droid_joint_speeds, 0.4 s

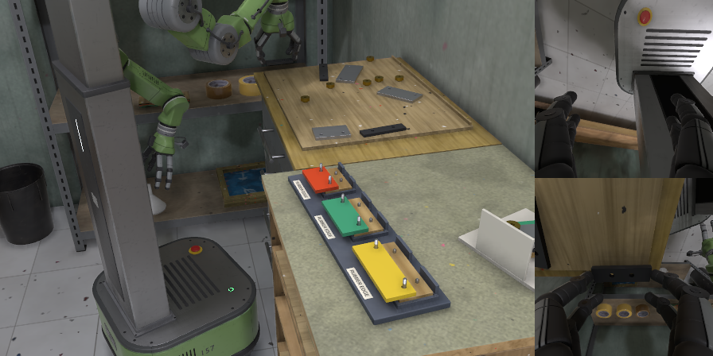R joints -23 -19 55 81 141 134 -2, 436 4 922, 9 24 -97, -94 35 0, 78, tips 18 -50 146, 18 45 147, -18 39 147, -18 -39 147. L joints -6 -33 17 61 159 83 -109, 59 189 552, -42 0 -91, 0 -100 0, 126, tips 18 74 147, 18 -74 147, -18 -74 147, -18 74 147. Torso joints 748. Base. Camera -452 -1395 1465, 44 74 -50, 84 -53 -5

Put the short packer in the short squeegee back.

[0.33, 0.01, 0.17, -0.06, -0.14, 0.22, -0.18, 0.50, 0.000, 0.000, 0.000, 0.000, 0.000, 0.000, 0.000, 0.000, 0.000, 0.000, 0.000, 0.000, 0.00, 0.00, 0.00, 0.00, 0.00, 0.00, 0.00, 0.00, 0.000, 0.000, 0.000, 0.000, 0.000, 0.000, 0.000, 0.000, 0.000, 0.000, 0.000, 0.000, 0.000, 0.000, 0.000, 0.000]
